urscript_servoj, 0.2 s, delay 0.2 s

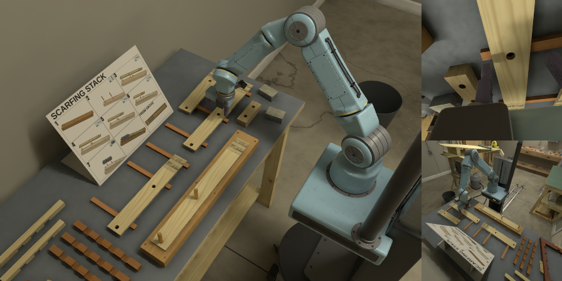R joints 15 42 22 105 -35 44 -81, 569 2 51, 0 0 -100, 100 0 0, 67. Torso joints 530. Base. Camera 27 914 1167, 35 -53 -77, -83 -55 0
servoj([0.2630, 0.7351, 0.3788, 1.8277, -0.6112, 0.7628, -1.4090])
rq_move(17)
set_torso([0.530])
set_base([0.000, 0.000, 0.0000])

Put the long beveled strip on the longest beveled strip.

servoj([0.2565, 0.7456, 0.3710, 1.8337, -0.6146, 0.7408, -1.3940])
